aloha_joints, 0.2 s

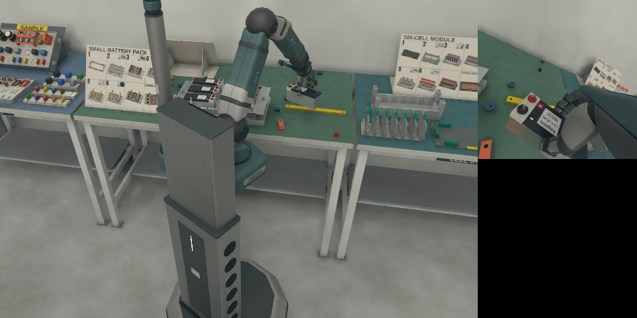R joints -8 25 110 8 10, 626 96 1030, 0 11 -99, 100 -1 0, 49, tips 15 13 124, 21 77 126, 5 77 126. Torso joints 683. Base. Camera -758 -795 1947, 57 53 -63, 67 -74 -1
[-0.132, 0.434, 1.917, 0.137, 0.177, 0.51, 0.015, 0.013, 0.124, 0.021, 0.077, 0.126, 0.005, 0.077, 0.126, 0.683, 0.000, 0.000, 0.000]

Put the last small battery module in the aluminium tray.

[-0.219, 0.384, 1.976, 0.127, 0.177, 0.35, 0.017, 0.034, 0.121, 0.021, 0.065, 0.123, 0.005, 0.070, 0.124, 0.683, 0.000, 0.000, 0.000]
